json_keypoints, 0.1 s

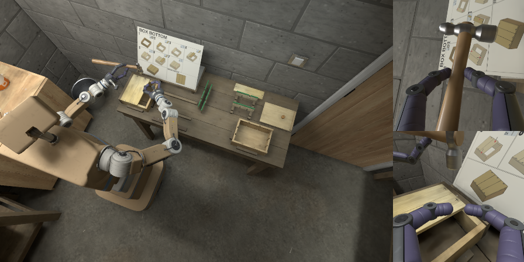R 574 -109 125, 60 76 -25, 79 -62 1, 15, tips 0 -16 130, 0 16 130. L 591 39 206, 83 -52 19, 12 -16 -98, 16, tips 0 15 145, 0 -17 147. Base. Camera -14 -662 1385, 29 12 -95, 35 -94 -1
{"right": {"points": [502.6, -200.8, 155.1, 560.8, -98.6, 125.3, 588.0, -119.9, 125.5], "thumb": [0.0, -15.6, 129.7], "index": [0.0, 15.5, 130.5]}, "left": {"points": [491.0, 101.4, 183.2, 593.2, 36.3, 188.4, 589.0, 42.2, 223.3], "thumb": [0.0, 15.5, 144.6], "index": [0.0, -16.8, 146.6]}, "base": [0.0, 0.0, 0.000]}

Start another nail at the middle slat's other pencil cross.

{"right": {"points": [502.8, -200.3, 154.9, 561.0, -98.1, 125.2, 588.2, -119.4, 125.4], "thumb": [0.0, -15.5, 129.6], "index": [0.0, 15.7, 130.4]}, "left": {"points": [495.8, 106.6, 208.1, 596.4, 43.9, 229.0, 593.1, 48.6, 248.8], "thumb": [0.0, -12.0, 130.4], "index": [0.0, 21.2, 124.0]}}
